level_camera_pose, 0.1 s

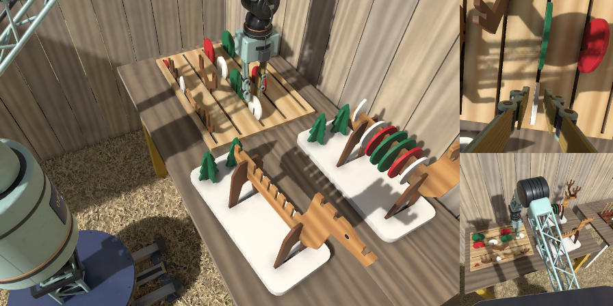R 91 774 948, 0 100 -1, 89 1 45, 30. Base. Camera 875, 1 76 65, 100 -1 0
R523694487500600499589501545030 B500500500

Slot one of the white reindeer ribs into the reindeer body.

R523695487500600500589500545030
